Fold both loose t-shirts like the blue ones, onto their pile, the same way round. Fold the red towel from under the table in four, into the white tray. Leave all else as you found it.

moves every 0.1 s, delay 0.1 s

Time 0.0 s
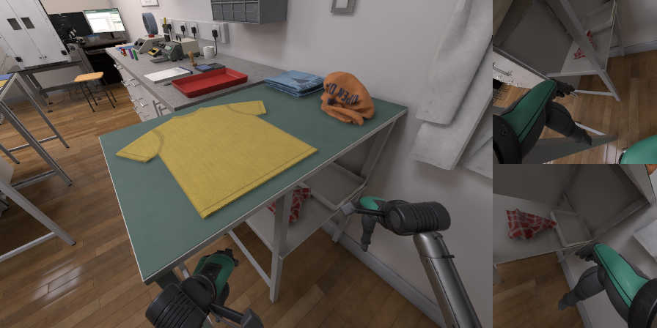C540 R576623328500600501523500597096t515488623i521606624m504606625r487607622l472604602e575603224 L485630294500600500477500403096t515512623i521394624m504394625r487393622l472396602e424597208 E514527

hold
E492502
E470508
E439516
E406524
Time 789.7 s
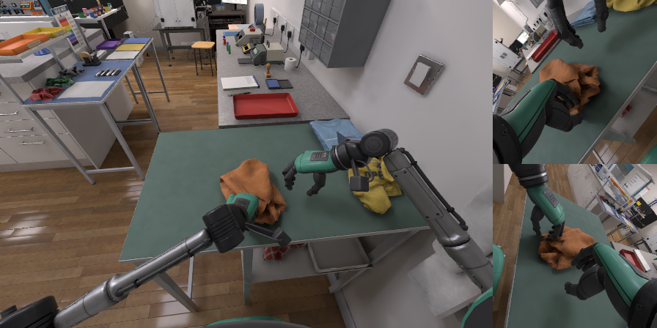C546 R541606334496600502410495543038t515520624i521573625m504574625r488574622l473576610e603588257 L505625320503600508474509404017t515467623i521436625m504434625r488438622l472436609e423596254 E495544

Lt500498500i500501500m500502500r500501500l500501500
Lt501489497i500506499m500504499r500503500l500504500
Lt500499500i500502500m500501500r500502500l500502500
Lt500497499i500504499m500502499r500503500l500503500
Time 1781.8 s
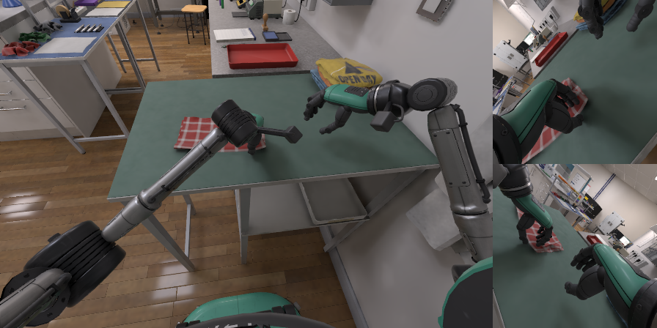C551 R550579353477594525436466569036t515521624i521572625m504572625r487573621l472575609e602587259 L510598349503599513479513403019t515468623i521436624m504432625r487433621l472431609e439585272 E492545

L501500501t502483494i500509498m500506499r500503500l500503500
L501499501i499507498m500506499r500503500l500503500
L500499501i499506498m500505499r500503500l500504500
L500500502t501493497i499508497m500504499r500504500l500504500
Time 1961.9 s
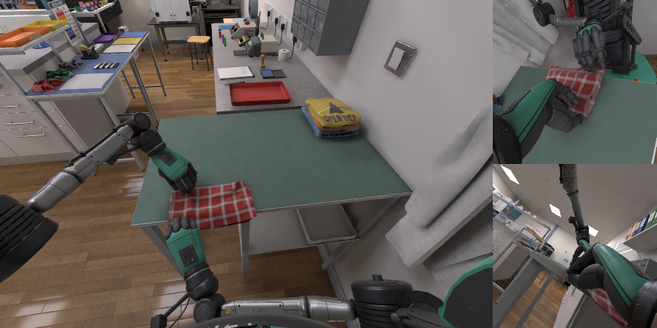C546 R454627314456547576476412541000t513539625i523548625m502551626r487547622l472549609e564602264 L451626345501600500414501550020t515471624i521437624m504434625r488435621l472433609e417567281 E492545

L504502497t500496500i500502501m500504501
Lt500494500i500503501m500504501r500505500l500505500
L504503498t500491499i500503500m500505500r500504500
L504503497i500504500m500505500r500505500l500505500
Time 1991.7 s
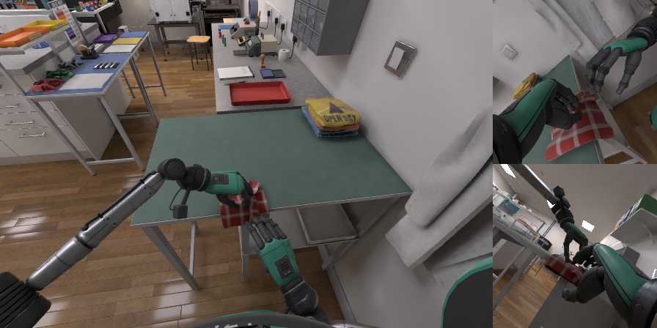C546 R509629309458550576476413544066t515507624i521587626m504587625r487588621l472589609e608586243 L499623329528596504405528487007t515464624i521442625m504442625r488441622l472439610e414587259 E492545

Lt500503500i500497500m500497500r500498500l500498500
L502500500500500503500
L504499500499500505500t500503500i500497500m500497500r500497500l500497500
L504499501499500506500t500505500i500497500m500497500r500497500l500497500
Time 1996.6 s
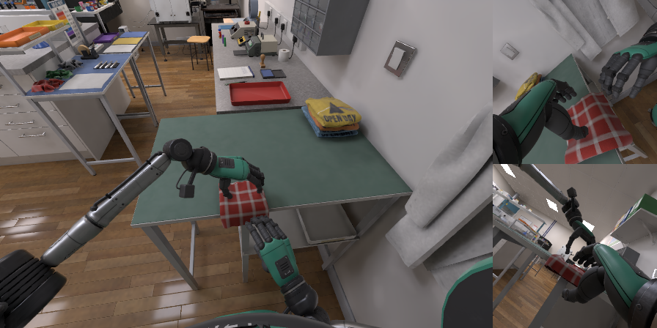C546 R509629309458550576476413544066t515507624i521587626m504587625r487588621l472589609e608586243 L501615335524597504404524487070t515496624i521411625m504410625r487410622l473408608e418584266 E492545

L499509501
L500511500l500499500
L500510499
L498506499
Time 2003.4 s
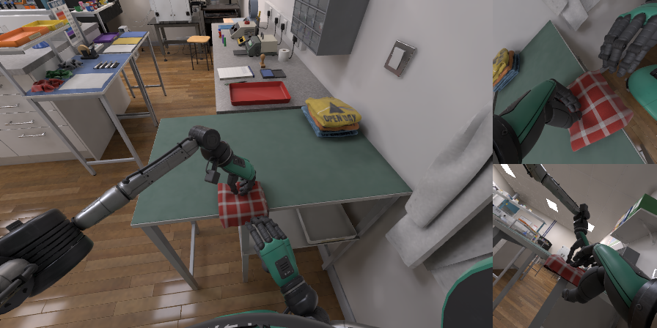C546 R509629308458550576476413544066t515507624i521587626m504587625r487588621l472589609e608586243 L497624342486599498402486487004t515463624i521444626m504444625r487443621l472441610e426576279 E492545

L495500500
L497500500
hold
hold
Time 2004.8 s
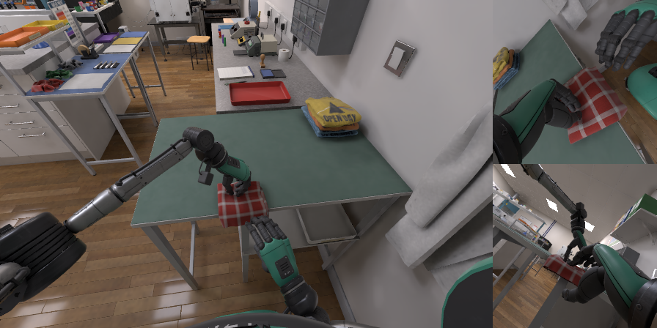C546 R509629308458550576476413544066t515507624i521587626m504587625r487588621l472589609e608586243 L494625342487599498402487486005t515463624i521443625m504443625r487443621l472441610e424576278 E492545

L494501499
L494502500
L495502500
hold
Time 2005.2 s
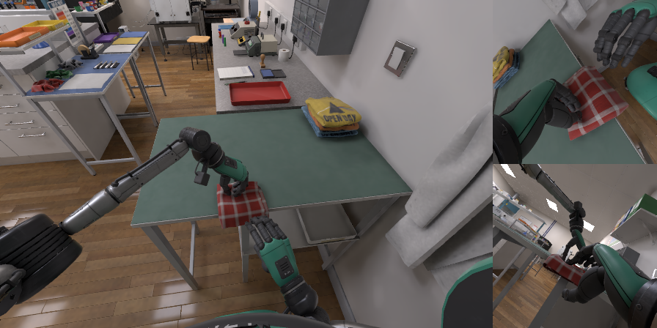C546 R509629308458550576476413544066t515507624i521587626m504587625r487588621l472589609e608586243 L492625342487599498402487487005t515463624i521443625m504443625r487443621l472441610e423576278 E492545

hold
L498501500
hold
Li501501500
L497502500
L495502500
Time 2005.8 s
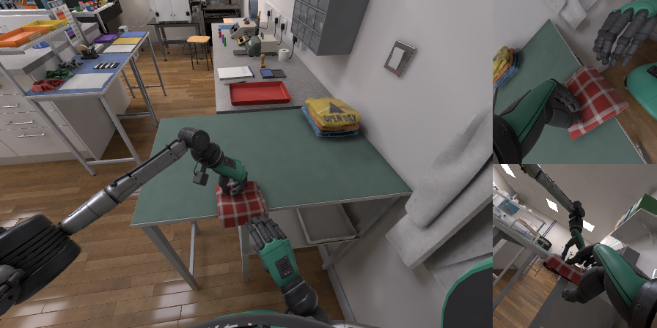C546 R509629308458550576476413544066t515507624i521587626m504587625r487588621l472589609e608586243 L492625341487599498402487487005t515463624i521443625m504443625r487443621l472441610e423576277 E492545

L493501499i500501500
L493502499
L493502500
L493502500i499502499
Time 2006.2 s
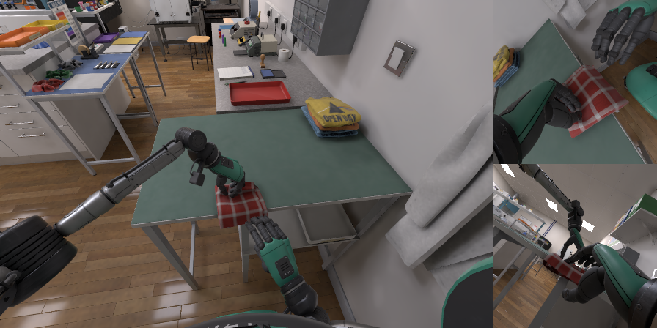C546 R509629308458550576476413544066t515507624i521587626m504587625r487588621l472589609e608586243 L490625341487599498402487487005t515463624i522443626m504443625r487443621l472441610e421576277 E492545

L493502500
L494502500
L496501500
L497500500
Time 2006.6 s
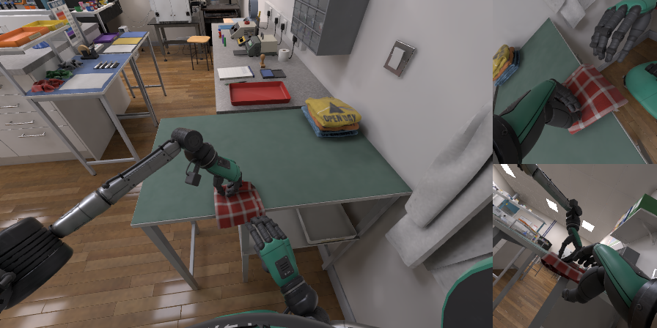C546 R509629308458550576476413544066t515507624i521587626m504587625r487588621l472589609e608586243 L488625341487599498402487486003t515463624i521445625m504444625r487443621l472441610e420576276 E492545

L498495500
L499490500i500499500
L500487500
L501486501
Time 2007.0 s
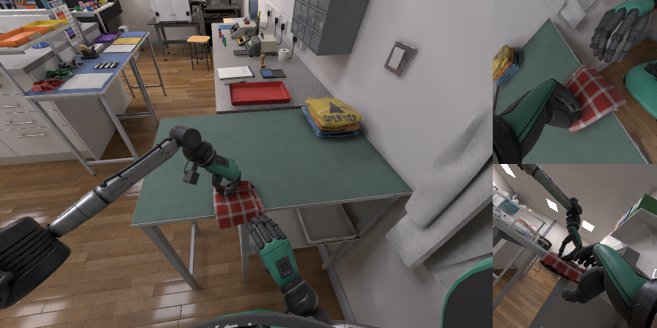C546 R509629308458550576476413544066t515507624i521587626m504587625r487588621l472589609e608586243 L487623341486599498402486487003t515463624i521445625m504444625r487443621l472441610e419576276 E492545

L505483506501500498500
L509481510501500496500
L510481512500500496500
L511481513500500496500
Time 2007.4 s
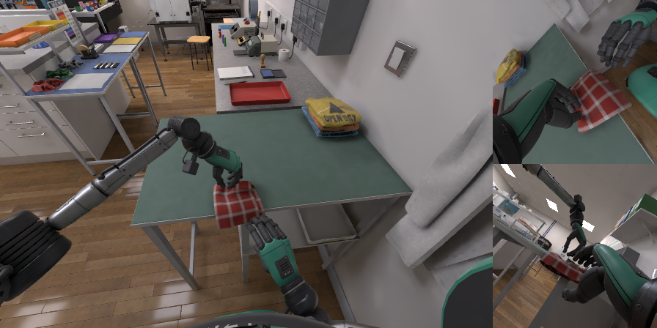C546 R509629308458550576476413544066t515507624i521587626m504587625r487588621l472589609e608586243 L489616344489599499402489486004t515463624i521444625m504444625r487443621l472441610e420574278 E492545

L510481513501500496500
L510482511501500496500
L506489507501500497500
hold
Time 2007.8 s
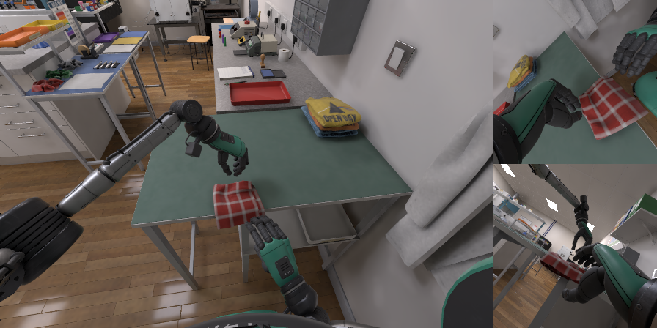C546 R509629308458550576476413544066t515507624i521587626m504587625r487588621l472589609e608586243 L494608349495600499401495486004t515463624i521444625m504444625r487443621l472441610e424571282 E492545

hold
hold
hold
L510503492500500496500e497504496
L521506484501500492500
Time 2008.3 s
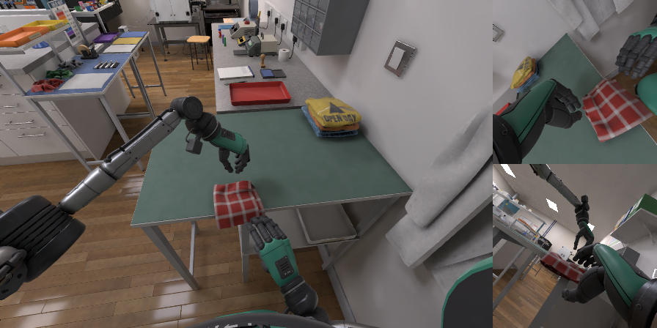C546 R509629308458550576476413544066t515507624i521587626m504587625r487588621l472589609e608586243 L494607350496600500401497486004t515463624i521444625m504444625r487443621l472441610e425571282 E492545

L524507481501500491500
L524507482501500491500
L524507482501500491500
L523508482501500491500
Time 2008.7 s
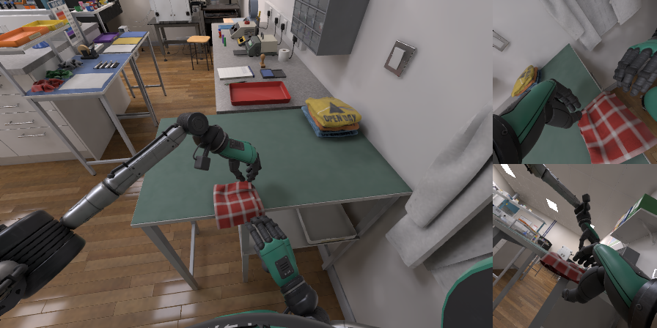C546 R509629308458550576476413544066t515507624i521587626m504587625r487588621l472589609e608586243 L504610343509600502401509486004t515463624i521444625m504444625r487443621l472441610e424576278 E492545

L518510484501500492500
L512513485501500494500
L509514486501500495500
L508513487500500495500
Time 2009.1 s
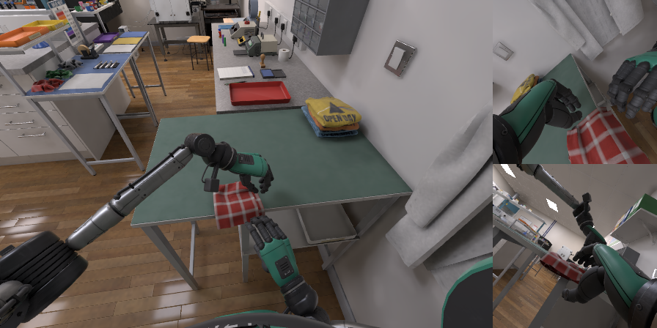C546 R509629308458550576476413544066t515507624i521587626m504587625r487588621l472589609e608586243 L513614336520598503403520487004t515463624i521444625m504444625r487443621l472441610e425583272 E492545

L504512492
L501511498
L500511500
L500511500
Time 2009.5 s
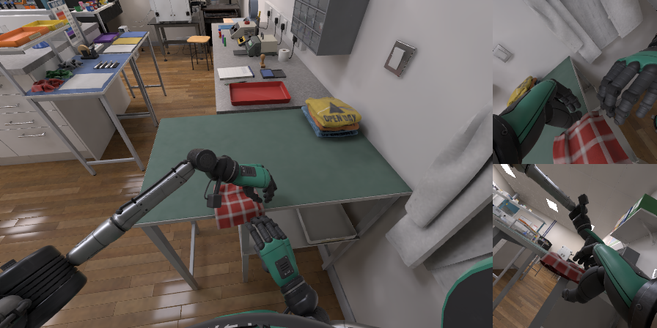C546 R509629308458550576476413544066t515507624i521587626m504587625r487588621l472589609e608586243 L515620332524597503404524487004t515463624i521444625m504444625r487443621l472441610e425586269 E492545

L500511500
L500510500
L500506500
hold
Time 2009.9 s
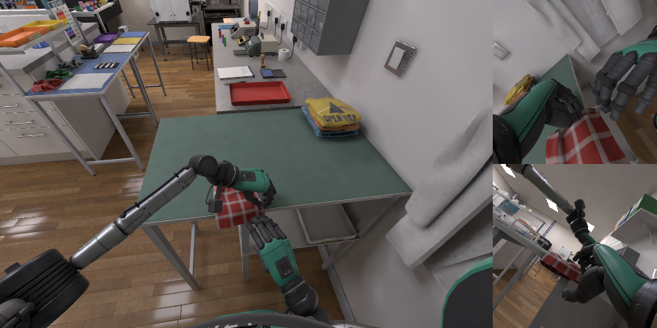C546 R509629308458550576476413544066t515507624i521587626m504587625r487588621l472589609e608586243 L515624332524597503404524487004t515463624i521444625m504444625r487443621l472441610e425587268 E492545

L498500499
L497500499
L496500499
L495499499t501501500
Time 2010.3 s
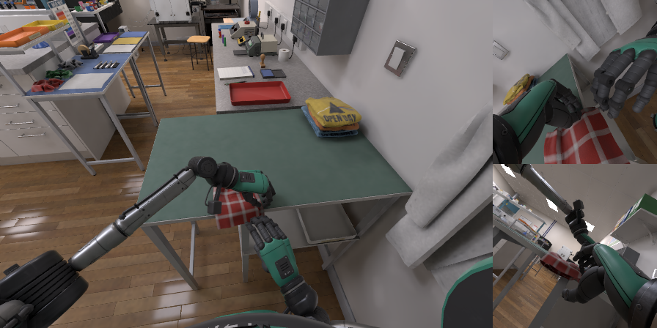C546 R509629308458550576476413544066t515507624i521587626m504587625r487588621l472589609e608586243 L515625332524597503404524487004t515462624i521444625m504444625r487443621l472441610e425587267 E492545

L495499499
L495500500
L495500500
L496499499
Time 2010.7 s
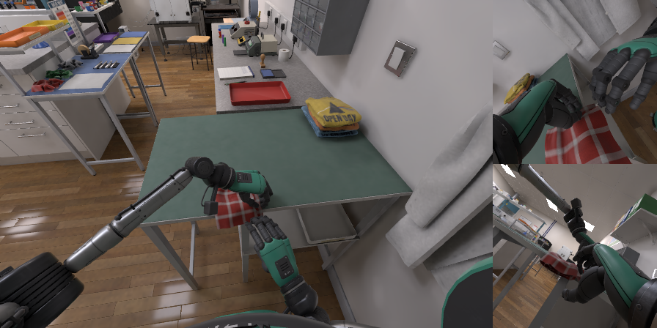C546 R509629308458550576476413544066t515507624i521587626m504587625r487588621l472589609e608586243 L513625332524597503404524487004t515462624i521444625m504444625r487443621l472441610e424587266 E492545

L498499499
L499499500t499502501
L500496500t499501500
L501491500
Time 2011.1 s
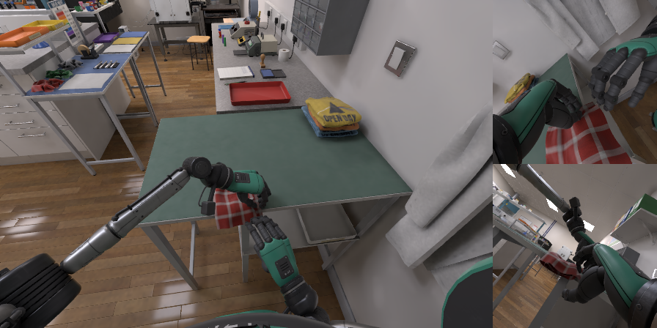C546 R509629308458550576476413544066t515507624i521587626m504587625r487588621l472589609e608586243 L511625331524597503404524487004t515463624i521444625m504444625r487443621l472441610e423587266 E492545

L501489501
L501489501
L502489500
L501489502
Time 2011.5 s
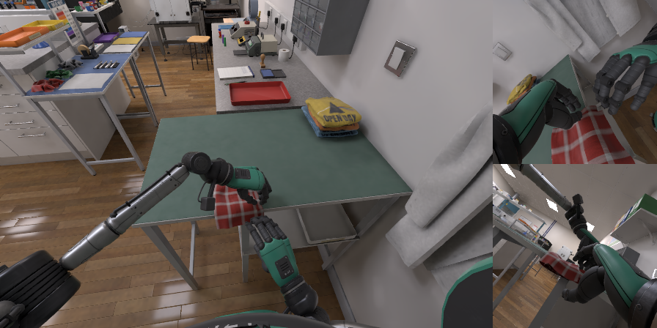C546 R509629308458550576476413544066t515507624i521587626m504587625r487588621l472589609e608586243 L512620332524597503404524487005t515464624i521444625m504444625r487443621l472441610e422586267 E492545

L496488510500500503500
L491486519500500506500
L489485523499500507500
L489485523499500507500
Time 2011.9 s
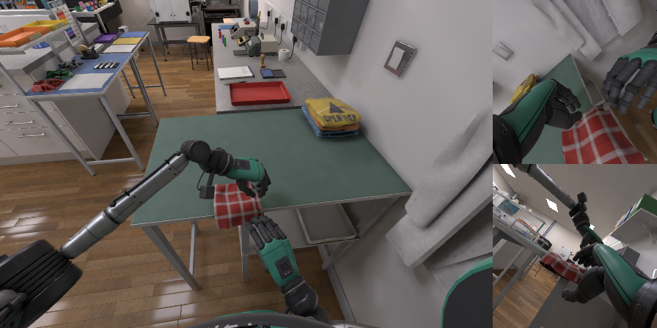C546 R509629308458550576476413544066t515507624i521587626m504587625r487588621l472589609e608586243 L510615336520598504403520487005t515464624i521444625m504444625r487443621l472441610e423583271 E492545

L489484523499500507500
L489484523499500507500
L489485523499500507500
L490486522500500506500
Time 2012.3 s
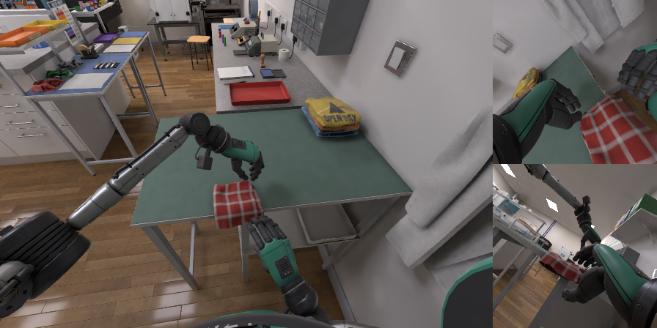C546 R509629308458550576476413544066t515507624i521587626m504587625r487588621l472589609e608586243 L505608346509600501401509486005t515464624i521444625m504444625r487443621l472441610e426575280 E492545

L494491514500500504500
hold
hold
hold
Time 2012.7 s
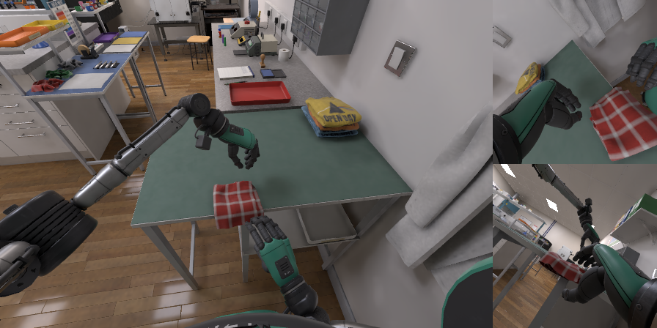C546 R509629308458550576476413544066t515507624i521587626m504587625r487588621l472589609e608586243 L502605352503600501401503487005t515464624i521444625m504444625r487443621l472441610e429570284 E492545

hold
R497501509
R493502518501500500500
R492502522
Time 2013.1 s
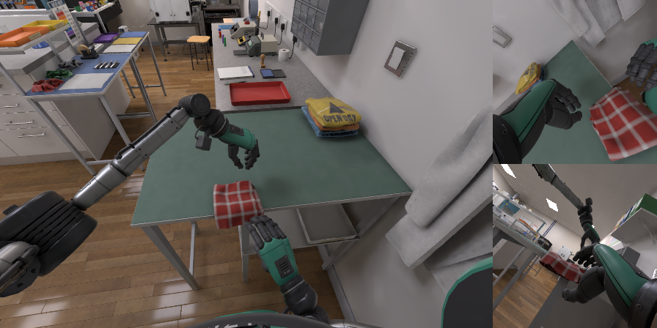C546 R509629310458550576476413544066t515507624i521587626m504587625r487588621l472589609e608587243 L502605352503600501401503486005t515464624i521444625m504444625r487443621l472441610e429570284 E492545

R493503521
R494502517
R495500513
R496499512
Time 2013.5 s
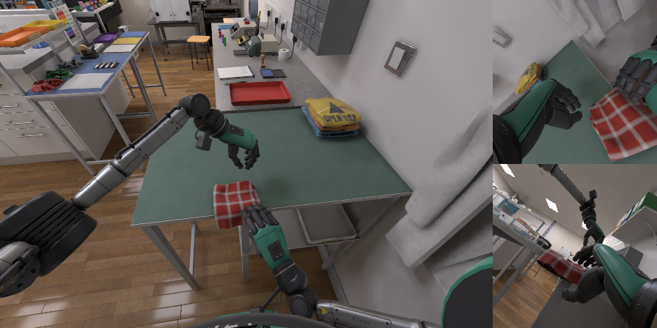C546 R505630319458549576476413543066t515507624i521587626m504587625r487588621l472589609e604590247 L502605352503600501401503486005t515464624i521444625m504444625r487443621l472441610e429570284 E492545

R496499512
R496500512
R497500512
R496499512
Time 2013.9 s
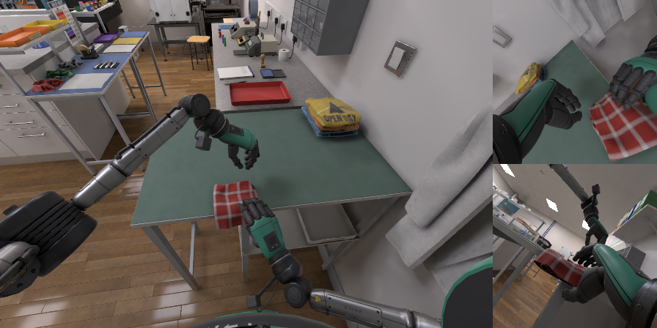C546 R504630324458549576476413543066t515507624i521587626m504587625r487588621l472589609e601591249 L502605352503600501401503486005t515464624i521444625m504444625r487443621l472441610e429570284 E492545

R496499511t500502500i500498500m500498500r500498500l501498501
R498499506t500506500i500499500m500499500
R500498501t500503500i500499500m500498500r500498500l500497500
R501497499t500503500i500499500r500495500l500496500
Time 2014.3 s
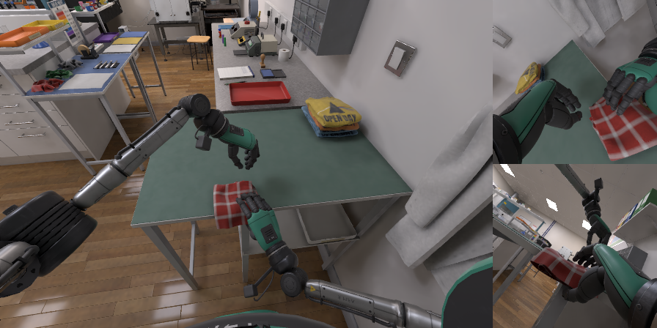C546 R502630328458549576476413543061t515510624i521586626m504586625r487586621l473588610e600592251 L502605352503600501401503486005t515464624i521444625m504444625r487443621l472441610e429570284 E492545

R501497498t500507500i500496500m500497500r500494500l500495500
R501498497t500502500m500496500r500497500l500499500
R501498496t500505500i500498500m500498500r500497500l500498500
R501498496501500501500t501512499i500494500m500496500r500497500l500497500
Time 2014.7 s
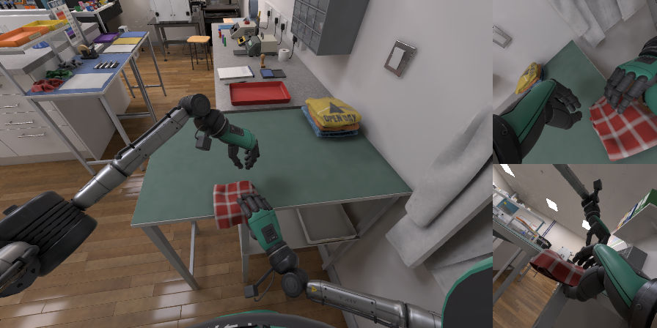C546 R503629328458549576476413543054t515514624i521583626m504584625r487581621l473583610e600592251 L502605352503600501401503486005t515464624i521444625m504444625r487443621l472441610e429570284 E492545

R501498496t500502500i500496500m500496500
R501498496500500500500t500502500m500498500r500496500l500496500
R500498496t500505499i500495499m500496499r500495500l500495500
R500498497t500499500i500497500m500496500r500498500l500498500
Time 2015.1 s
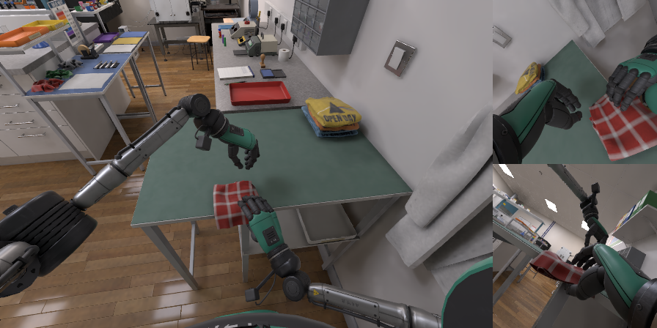C546 R503628326458549577476413542045t515519624i521578626m504580625r488577622l473579609e601591250 L502605352503600501401503486005t515464624i521444625m504444625r487443621l472441610e429570284 E492545

R501498497t500502500i500497500m500499500r500497500l500497500
R501498497t500498501m500499501r500499500l500499500
R501498497t500502500i500496500m500495500r500497500l500497500
R501498497t500501500m500495500
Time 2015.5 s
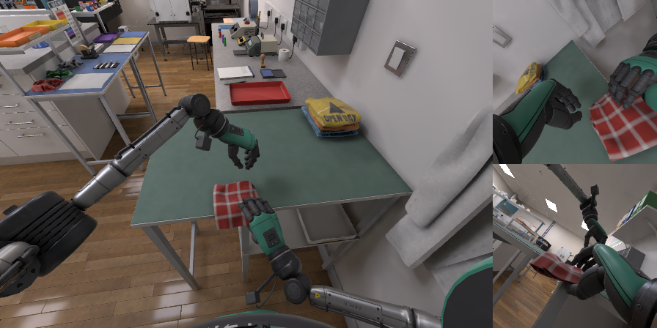C546 R503627325458549577476413542040t515521624i521575625m504577625r488574622l473576609e602591249 L502605352503600501401503486005t515464624i521444625m504444625r487443621l472441610e429570284 E492545

R501498497t500504500i500495500m500495500r500496500l500496500
R501498498t500502500i500499500m500499500r500495500l500495500
R500498499t500509498i500495499m500498499r500495500l500495500
R500498499t500503500i501497500m500495500r500497500l500498500
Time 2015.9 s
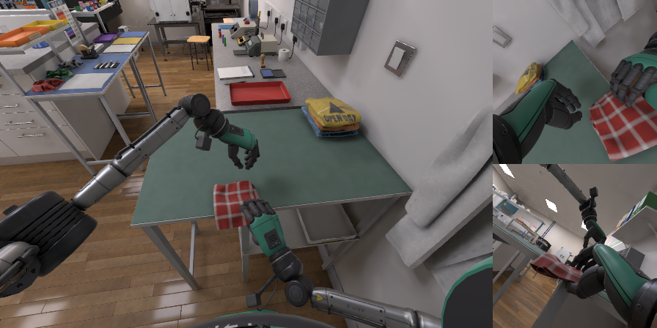C546 R504626324458549577476413542032t515524624i521570625m504571625r488569622l472571610e603590249 L502605352503600501401503486005t515464624i521444625m504444625r487443621l472441610e429570284 E492545

R500498499t500503500m500498500r500497500l500497500
R501498499t501510498i500494499m500497499r500497500l500497500
R501498499t500501500i500497500m500497500r500496500l500495500
R501500499t499501501i500496500m500496500
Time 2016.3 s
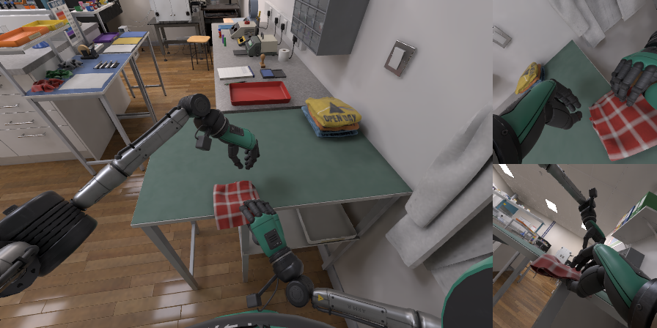C546 R504626323458549577476413542022t516530623i521566625m504568625r488565622l472568610e603590248 L502605352503600501401503486005t515464624i521444625m504444625r487443621l472441610e429570284 E492545

Rt499499502i500498501m500497501r500496500l500496500
R500502499i500496501m500496501
R500502499t500504500i500495500m500496500r500495500l500496500
R501502499t500506500i500495500m500495500
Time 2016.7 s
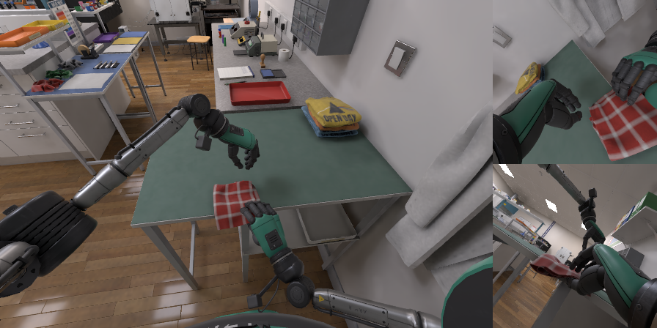C546 R504626323458549577476413542016t515531625i521562626m504564626r488561622l472563610e603590248 L502605352503600501401503486005t515464624i521444625m504444625r487443621l472441610e429570284 E492545

Ri500494500m500494500r500495500l500495500
R501501500t500505500i500494500m500495500r500495500l500494500
R500502500t500505500i500493500m500494500r500495500l500494500
R500501500t500506500i500492499m500494500r500495500l501494500
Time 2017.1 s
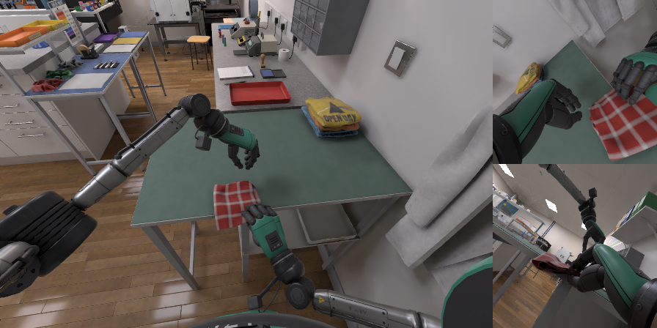C546 R505627323458549577476413542005t515536625i521556626m504557626r488555622l472557610e603590248 L502605352503600501401503486005t515464624i521444625m504444625r487443621l472441610e429570284 E492545

Rt500508499i500491498m500494499r500494500l501494500
Rt500504498i499494498m500492498r500494499
Rt500505498i499496499m500492498
Rt501515495i499492497m500496497
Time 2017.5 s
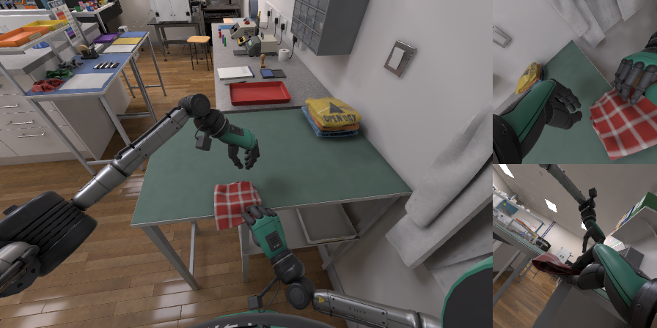C546 R505627323458548577476412542004t515534626i522552626m504554627r487551623l473550610e603590248 L502605352503600501401503486005t515464624i521444625m504444625r487443621l472441610e429570284 E492545

Rt502527491i498487495m501494496
Rt504536485i498482492m501491494
Rt504535485i498481492m501490495r502494497
hold
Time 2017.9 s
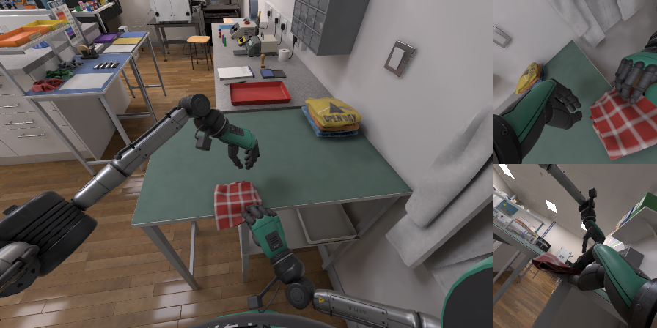C546 R505626323458548577476412542002t514537625i519553626m504554626r487551623l473549610e603590248 L502605352503600501401503486005t515464624i521444625m504444625r487443621l472441610e429570284 E492545

hold
Rr501495498
L499499500t500502500i500497500m500497500r500497500l500497500
R500499500 L495494504500499499500t500507500i500492500m500492500r500492500l500494500
R500496500498501499500 L490488508500498497500l500494500
R500494500 L487485510501498497500l500495500
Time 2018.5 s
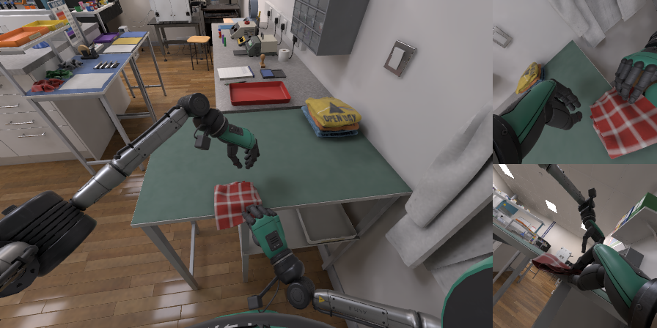C546 R504626323458548577476412542001t514537626i520552626m504554626r488550622l473549610e603590248 L501604353504600501401504486010t515466624i521441625m504440625r487440621l472438610e428570284 E492545

R499492500499501500500 L486485510501498497500
R499490501498502499500 L485486510501498496500t500506500i500494500m500494500r500494500l500493500
R499490502497502498500 L483488512501498496500t500511500i500490500m500490500r500490500l500490500
R499490502496501498500 L482489513500498496500
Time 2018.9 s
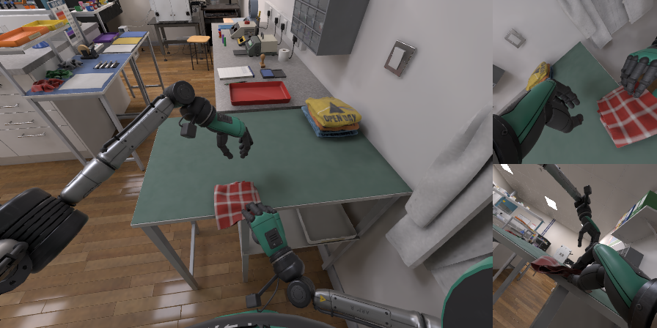C546 R504623323460551576476414545001t514537626i520552626m504554626r488548622l473549610e604589247 L495597357509600502402510483022t515471624i521435625m504434625r487434621l472432610e426568284 E492545

R499489502496501498500 L483488513500498497500
R499489503496502498500 L483489513501497497500
R498490502496502498500 L483489512501497496500
R498493501 L488492508
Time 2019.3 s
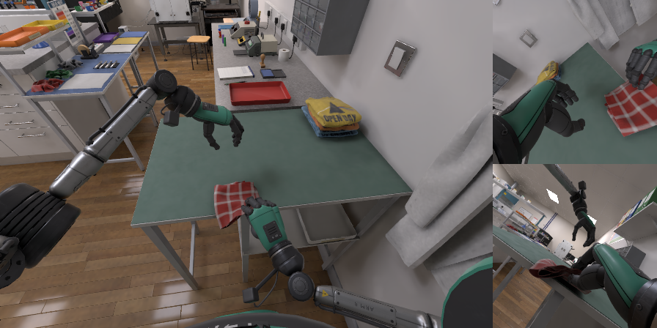C546 R504619324464557574474418551001t514537626i520552626m504554626r488547621l473549610e605589246 L488592363514599504403515480040t515481624i521426625m504426625r487425621l472424610e424566285 E492545

hold
hold
hold
hold
